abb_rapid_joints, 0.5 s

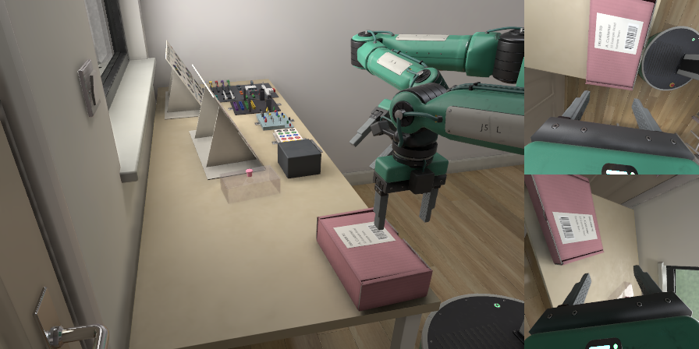R joints 86 50 -92 140 33 -80 1, 526 -141 209, 76 16 -63, 64 1 77, 80. L joints 104 30 -103 102 100 -82 -20, 565 97 195, 0 0 -100, -100 0 0, 80. Torso joints 595. Base. Camera 935 637 625, -18 -86 -48, -98 22 -3
T_ROB_R: MoveAbsJ [85.6,49.9,-92.3,139.6,33.0,-80.0,0.6], vmax, fine, tool0;
T_ROB_R: g_MoveTo 80.4;
T_ROB_L: MoveAbsJ [103.8,30.2,-103.1,102.1,100.5,-81.9,-19.9], vmax, fine, tool0;
T_ROB_L: g_MoveTo 80.0;
Set_torso [594.8];
Set_base [0.0,0.0,0.0];

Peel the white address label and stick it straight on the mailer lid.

Stop;
